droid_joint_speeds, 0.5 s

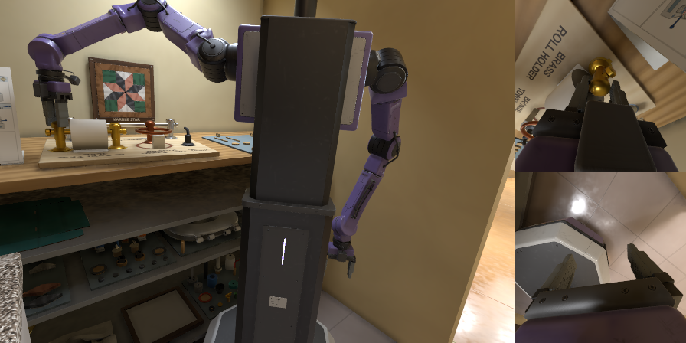R joints 38 22 40 62 -147 -25 118, 199 -242 420, 0 0 -100, 0 -100 0, 94. L joints 145 47 -97 87 67 -70 60, 15 737 962, 1 0 -100, 24 97 0, 41. Torso joints 761. Base. Camera -774 35 1082, 96 7 -27, 10 -99 7

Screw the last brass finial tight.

[0.00, 0.01, 0.00, 0.01, -0.01, -0.01, 0.00, 0.00, 0.18, 0.00, -0.02, -0.01, -0.19, 0.09, -1.59, 0.99, -0.001, 0.000, 0.000, 0.000]
